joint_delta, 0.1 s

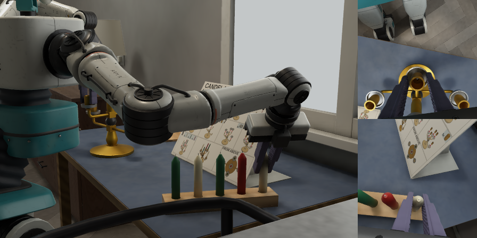R joints 129 120 -117 91 -76 86 -70, 310 -565 91, 40 40 -82, 70 -71 0, 19. L joints 127 28 -109 121 -62 75 80, 329 81 197, 0 0 -100, 6 100 0, 39. Torso joints 258. Base. Camera -581 -980 401, 78 59 -19, 60 -80 0

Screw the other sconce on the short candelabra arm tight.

R500500498500500499499481 L544485454502528461749500 B500500500
